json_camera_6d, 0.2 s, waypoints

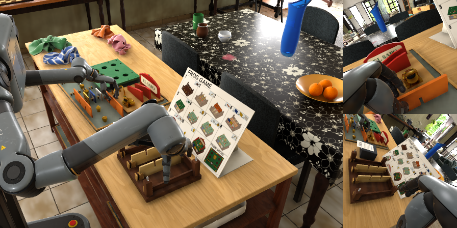R 4 149 1000, -1 81 58, 29 -56 78, 96, tips 17 -13 122, 29 106 123, 6 107 125, -18 107 121. L -295 -86 1701, 21 88 42, -81 39 -43, 17, tips 17 -30 123, 25 -63 125, 6 -63 124, -13 -40 67. Base. Camera 983, -1 -82 -58
{"right": {"position": [0.004, 0.149, 1.000], "rotation": [-0.956, -0.175, 0.234, 0.292, -0.555, 0.779], "gripper": 0.096, "thumb": [0.017, -0.013, 0.122], "index": [0.029, 0.106, 0.123], "middle": [0.006, 0.107, 0.125], "ring": [-0.018, 0.107, 0.121]}, "left": {"position": [-0.295, -0.086, 1.701], "rotation": [0.543, 0.253, -0.801, -0.814, 0.394, -0.428], "gripper": 0.017, "thumb": [0.017, -0.030, 0.123], "index": [0.025, -0.063, 0.125], "middle": [0.006, -0.063, 0.124], "ring": [-0.013, -0.040, 0.067]}, "base": [0.000, 0.000, 0.000]}

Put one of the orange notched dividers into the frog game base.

{"right": {"position": [0.004, 0.149, 1.000], "rotation": [-0.956, -0.175, 0.234, 0.292, -0.555, 0.779], "gripper": 0.096, "thumb": [0.017, -0.013, 0.122], "index": [0.029, 0.106, 0.124], "middle": [0.006, 0.107, 0.125], "ring": [-0.018, 0.107, 0.121]}, "left": {"position": [-0.295, -0.075, 1.708], "rotation": [0.543, 0.253, -0.801, -0.813, 0.396, -0.427], "gripper": 0.016, "thumb": [0.017, -0.030, 0.123], "index": [0.025, -0.063, 0.125], "middle": [0.006, -0.063, 0.124], "ring": [-0.013, -0.040, 0.066]}, "base": [0.000, 0.000, 0.000]}
